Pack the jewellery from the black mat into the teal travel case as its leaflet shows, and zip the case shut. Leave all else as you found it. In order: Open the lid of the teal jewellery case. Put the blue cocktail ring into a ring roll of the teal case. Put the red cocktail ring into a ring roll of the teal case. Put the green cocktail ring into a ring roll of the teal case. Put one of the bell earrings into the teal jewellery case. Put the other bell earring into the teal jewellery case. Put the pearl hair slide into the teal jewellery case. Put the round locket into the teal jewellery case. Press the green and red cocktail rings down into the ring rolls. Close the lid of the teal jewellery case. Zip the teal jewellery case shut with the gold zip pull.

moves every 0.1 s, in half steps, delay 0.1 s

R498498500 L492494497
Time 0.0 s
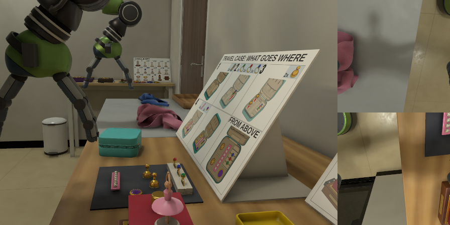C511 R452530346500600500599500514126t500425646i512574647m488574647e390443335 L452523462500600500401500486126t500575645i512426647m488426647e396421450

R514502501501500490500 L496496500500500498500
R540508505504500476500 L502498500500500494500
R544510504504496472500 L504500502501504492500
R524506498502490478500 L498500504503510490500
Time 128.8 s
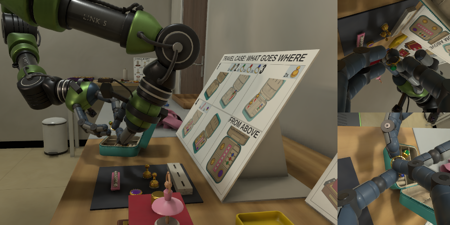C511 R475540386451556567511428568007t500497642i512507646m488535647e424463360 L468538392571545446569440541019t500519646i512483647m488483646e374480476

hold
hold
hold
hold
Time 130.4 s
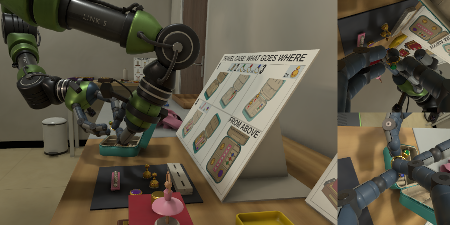C511 R475540386451556567511428568007t500497642i512507646m488535647e424463360 L468538392571545446569440541019t500519646i512483647m488483646e373480476

hold
hold
Lt500495500m500505499
hold
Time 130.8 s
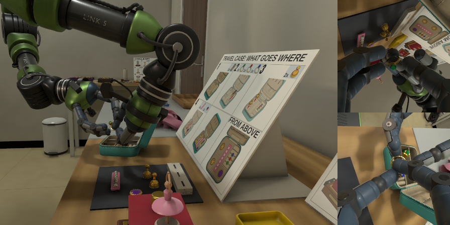C511 R475540386451556567511428568007t500497642i512507646m488535647e424463360 L468538392571545446569440541019t500519646i512483647m488483646e373480477

Lt500495500m500505499
Lt500497500m500505499
Lm500505499
Lm500505499
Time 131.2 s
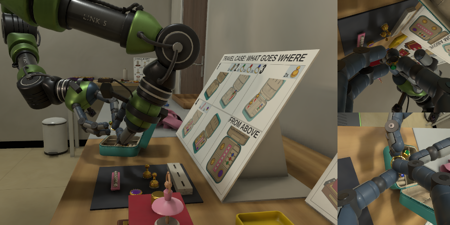C511 R475540386451556567511428568007t500497642i512507646m488535647e424463360 L468538392571545446569440541010t500513646i512483647m488489645e373480477

Lm500505499
Lm500505499
Lm500505499
Lt500499499m500506498
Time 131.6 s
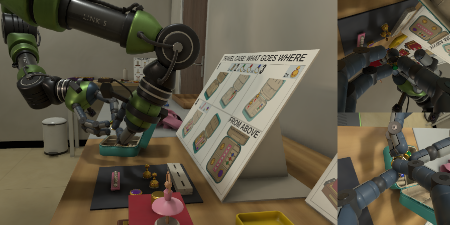C511 R475540386451556567511428568007t500497642i512507646m488535647e424463360 L468538392571545446569440541008t500513646i512483647m488493645e373480477

Lt500498499m500506497
Lt500497498m500506497
Lt500496498m500506497
Lt500495498m500506497
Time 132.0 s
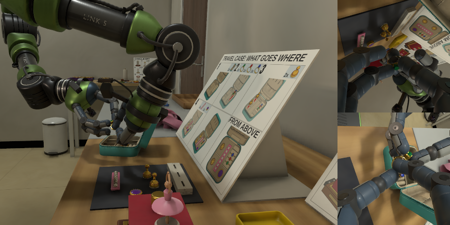C511 R475540386451556567511428568007t500497642i512507647m488535647e424463360 L468538392571545446569440541008t500513646i512483647m488494644e373480477

Lt500494498
hold
hold
hold
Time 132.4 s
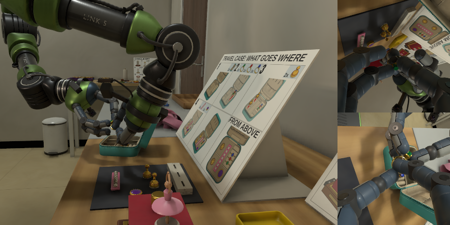C511 R475540386451556567511428568007t500497642i512507647m488535647e424463360 L468538392571545446569440541007t500512645i512483647m488494644e373480476

hold
hold
hold
hold
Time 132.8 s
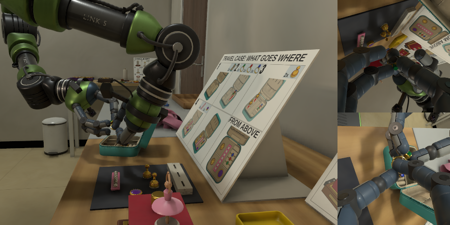C511 R475540386451556567511428568007t500497642i512507647m488535647e424463360 L468538392571545446569440541006t500512645i512483647m488494644e373480476

hold
hold
hold
hold
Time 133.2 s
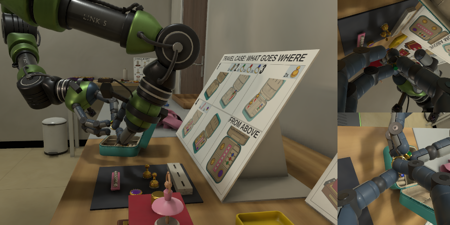C511 R475540386451556567511428568007t500497642i512507647m488535647e424463360 L468538392571545446569440541006t500512645i512483647m488494644e373480476

hold
hold
hold
hold
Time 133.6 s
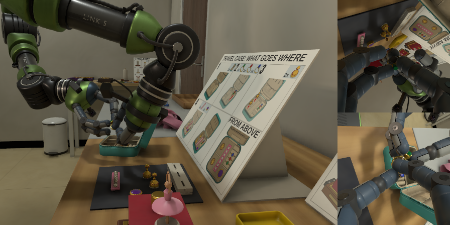C511 R475540386451556567511428568007t500497642i512507647m488535647e424463360 L468538392571545446569440541006t500512645i512483647m488494644e373480476

hold
hold
hold
hold
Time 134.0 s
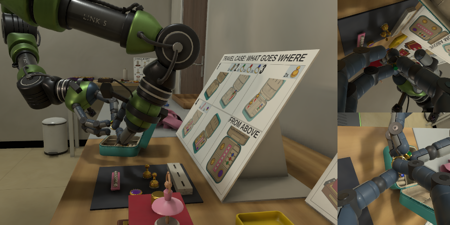C511 R475540386451556567511428568007t500497642i512507647m488535647e424463360 L468538392571545446569440541006t500512645i512483647m488494644e373480476

hold
hold
hold
hold
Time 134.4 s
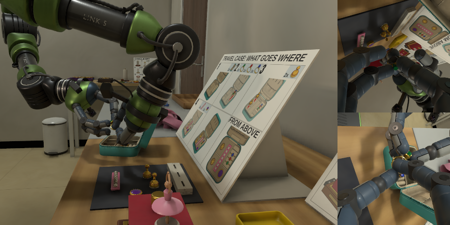C511 R475540386451556567511428568007t500497642i512507647m488535647e424463360 L468538392571545446569440541006t500512645i512483647m488494644e373480476

hold
hold
hold
hold
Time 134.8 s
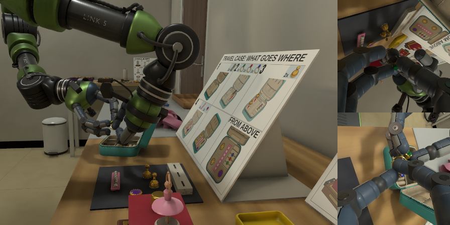C511 R475540386451556567511428568007t500497642i512507647m488535647e424463360 L468538392571545446569440541006t500512645i512483647m488494644e373480476

hold
hold
hold
hold
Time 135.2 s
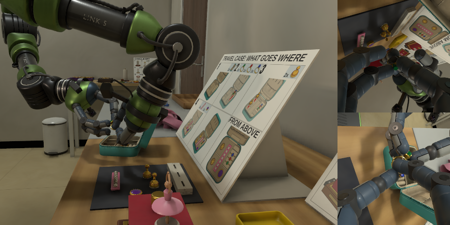C511 R475540386451556567511428568007t500497642i512507647m488535647e424463360 L468538392571545446569440541006t500512645i512483647m488494644e373480476

hold
hold
hold
hold
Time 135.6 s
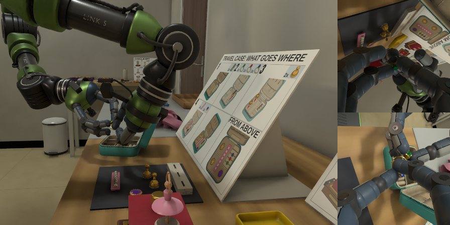C511 R475540386451556567511428568007t500497642i512507647m488535647e424463360 L468538392571545446569440541006t500512645i512483647m488494644e373480476

hold
hold
hold
Rt500492503i500501500
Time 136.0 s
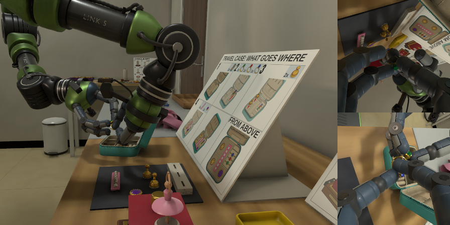C511 R475540386451556567511428568007t500497642i512507647m488535647e424463360 L468538392571545446569440541006t500512645i512483647m488494644e373480476

Rt500491504i500502500
Rt500491504i500503500
Rt500494502
Rt500499500i500500499
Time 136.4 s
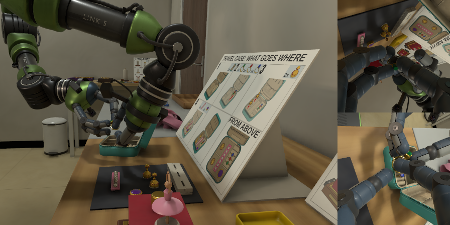C511 R475540386451556567511428568016t500489646i512509647m488535647e424463360 L468538392571545446569440541006t500512645i512483647m488494644e373480476

Rt500501499i500499500
Rt500502499
hold
Ri500499500
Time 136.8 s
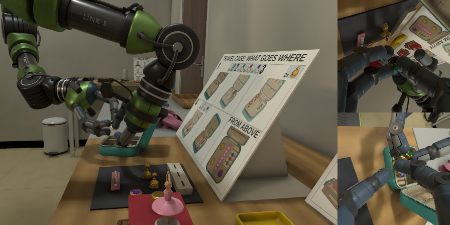C511 R475540386451556567511428568016t500489646i512509647m488535647e424463360 L468538392571545446569440541006t500512645i512483647m488494644e373480477

hold
hold
hold
hold
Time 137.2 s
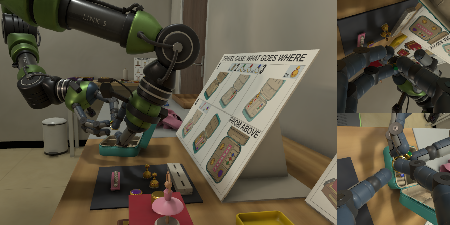C511 R475540386451556567511428568016t500489646i512509647m488535647e424463360 L468538392571545446569440541006t500512645i512483647m488494644e373480476

R498498500
R498496498
R499492496
R501490494
